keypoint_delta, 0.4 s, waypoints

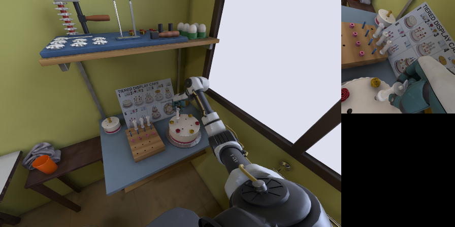R 45 496 611, -2 100 0, -92 -2 39, 5, tips 16 32 124, 16 59 125, 7 45 63, -10 43 56, -22 41 51. Base. Head -32 40. Camera 699, 0 65 76, 100 0 0

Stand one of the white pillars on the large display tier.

R500511500496500503506501499t501516495i502484494r500500500l501499501 B500500500
